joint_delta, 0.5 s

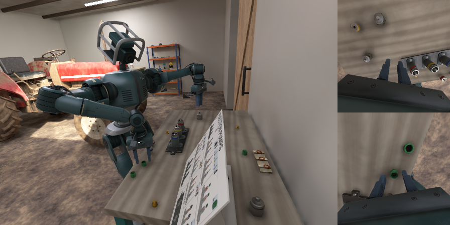R joints 110 46 -126 115 -86 65 -81, 408 -203 35, 1 0 -100, -57 -82 0, 45. L joints 105 63 -93 116 -79 96 -123, 398 269 167, 0 -1 -100, 7 -100 1, 21. Torso joints 377. Base. Camera 961 -543 495, -67 65 -35, 71 69 -9

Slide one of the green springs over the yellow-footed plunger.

R467510522500472504506500 L500500500500500500500500 B500500500
